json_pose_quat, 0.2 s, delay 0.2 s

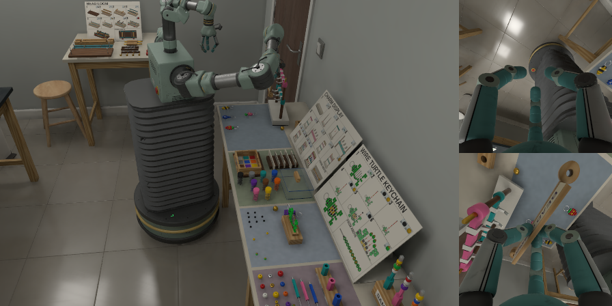R 453 -238 1067, -1 0 -100, -95 31 1, 3, tips 0 -13 147, 6 5 145, -5 5 146. L 328 318 1036, 0 0 -100, 76 -65 0, 32, tips 0 24 146, 21 -12 147, -21 -12 147. Base. Camera -349 -1696 1867, 31 73 -61, 93 -36 3
{"right": {"position": [0.453, -0.238, 1.067], "rotation": [0.003, 0.587, -0.810, -0.005], "gripper": 0.003, "thumb": [0.000, -0.013, 0.147], "index": [0.006, 0.005, 0.145], "middle": [-0.005, 0.005, 0.146]}, "left": {"position": [0.328, 0.318, 1.036], "rotation": [0.001, -0.907, -0.421, 0.002], "gripper": 0.032, "thumb": [0.000, 0.024, 0.146], "index": [0.021, -0.012, 0.147], "middle": [-0.021, -0.012, 0.147]}, "base": [0.000, 0.000, 0.000]}

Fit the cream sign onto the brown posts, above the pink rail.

{"right": {"position": [0.535, -0.195, 1.129], "rotation": [-0.001, 0.574, -0.819, 0.000], "gripper": 0.000, "thumb": [0.000, 0.002, 0.139], "index": [-0.006, -0.004, 0.136], "middle": [0.009, -0.005, 0.136]}, "left": {"rotation": [0.000, -0.907, -0.421, 0.002]}}
